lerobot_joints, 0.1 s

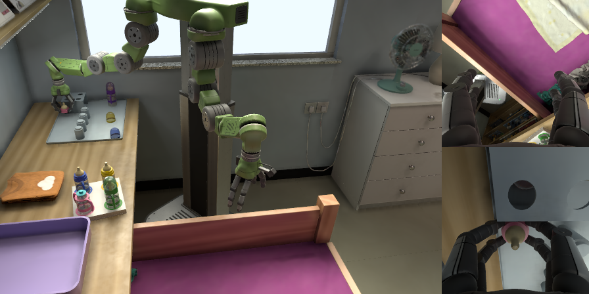R joints 70 32 34 19 148 102 -65, 275 -720 51, 0 0 -100, -81 59 0, 31, tips 19 -24 146, 18 23 146, -18 23 146, -18 -24 146. L joints 65 -16 78 55 109 160 -128, 253 567 195, 0 0 -100, 99 13 0, 126, tips 18 74 147, 18 -74 147, -18 -74 147, -18 74 147. Torso joints 720. Base. Camera 1008 1120 977, -62 -56 -54, -68 73 3
{"right_j1.pos": 69.5, "right_j2.pos": 31.6, "right_j3.pos": 34.0, "right_j4.pos": 19.3, "right_j5.pos": 148.0, "right_j6.pos": 102.4, "right_j7.pos": -65.5, "right_grip.pos": 25, "right_thumb_x.pos": 18.7, "right_thumb_y.pos": -23.9, "right_thumb_z.pos": 145.9, "right_index_x.pos": 18.4, "right_index_y.pos": 23.4, "right_index_z.pos": 146.2, "right_middle_x.pos": -18.4, "right_middle_y.pos": 23.0, "right_middle_z.pos": 145.8, "right_ring_x.pos": -18.4, "right_ring_y.pos": -23.8, "right_ring_z.pos": 145.8, "left_j1.pos": 65.1, "left_j2.pos": -15.6, "left_j3.pos": 78.2, "left_j4.pos": 54.6, "left_j5.pos": 109.4, "left_j6.pos": 160.0, "left_j7.pos": -128.2, "left_grip.pos": 100, "left_thumb_x.pos": 18.4, "left_thumb_y.pos": 74.0, "left_thumb_z.pos": 146.6, "left_index_x.pos": 18.4, "left_index_y.pos": -74.1, "left_index_z.pos": 146.5, "left_middle_x.pos": -18.4, "left_middle_y.pos": -74.1, "left_middle_z.pos": 146.5, "left_ring_x.pos": -18.4, "left_ring_y.pos": 74.1, "left_ring_z.pos": 146.5, "t1.pos": 720.1, "forward.pos": 0.0, "left.pos": 0.0, "turn_left.pos": 0.0}

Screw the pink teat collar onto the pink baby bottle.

{"right_j1.pos": 69.2, "right_j2.pos": 28.9, "right_j3.pos": 39.5, "right_j4.pos": 19.7, "right_j5.pos": 145.9, "right_j6.pos": 106.8, "right_j7.pos": -68.2, "right_grip.pos": 12, "right_thumb_x.pos": 18.6, "right_thumb_y.pos": -17.6, "right_thumb_z.pos": 143.9, "right_index_x.pos": 18.4, "right_index_y.pos": 13.0, "right_index_z.pos": 143.0, "right_middle_x.pos": -18.4, "right_middle_y.pos": 14.5, "right_middle_z.pos": 142.9, "right_ring_x.pos": -18.4, "right_ring_y.pos": -14.5, "right_ring_z.pos": 143.0, "left_j1.pos": 65.1, "left_j2.pos": -15.6, "left_j3.pos": 78.1, "left_j4.pos": 54.6, "left_j5.pos": 109.4, "left_j6.pos": 160.0, "left_j7.pos": -128.2, "left_grip.pos": 100, "left_thumb_x.pos": 18.4, "left_thumb_y.pos": 74.0, "left_thumb_z.pos": 146.6, "left_index_x.pos": 18.4, "left_index_y.pos": -74.1, "left_index_z.pos": 146.5, "left_middle_x.pos": -18.4, "left_middle_y.pos": -74.1, "left_middle_z.pos": 146.5, "left_ring_x.pos": -18.4, "left_ring_y.pos": 74.1, "left_ring_z.pos": 146.5, "t1.pos": 720.1, "forward.pos": 0.0, "left.pos": 0.0, "turn_left.pos": 0.0}
